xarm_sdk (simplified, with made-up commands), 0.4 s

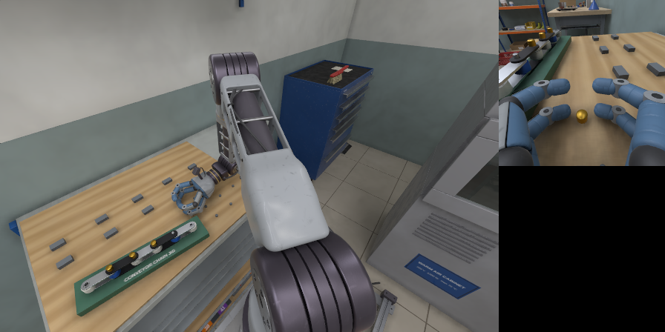R 728 -39 37, 9 96 -26, 100 -9 -1, 25, tips 18 -21 131, 18 20 131, -18 23 132, -18 -22 131. Base. Camera 242 127 604, 51 -57 -65, -74 -67 0
arm.set_servo_cartesian([728.1, -39.5, 37.4, -177.8, -74.9, 82.5])
arm.set_gripper_position(167)
arm.move_thumb(18.4, -20.6, 131.0)
arm.move_index(18.4, 20.1, 130.7)
arm.move_middle(-18.4, 23.1, 131.7)
arm.move_ring(-18.4, -22.4, 131.1)
base.move(0.0, 0.0, 0.0)

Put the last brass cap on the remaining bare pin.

arm.set_servo_cartesian([727.6, -46.3, 48.3, -179.5, -62.7, 84.5])
arm.move_thumb(18.4, -20.5, 131.0)
arm.move_index(18.4, 20.6, 130.6)
arm.move_middle(-18.4, 20.7, 131.1)
arm.move_ring(-18.4, -20.5, 130.5)
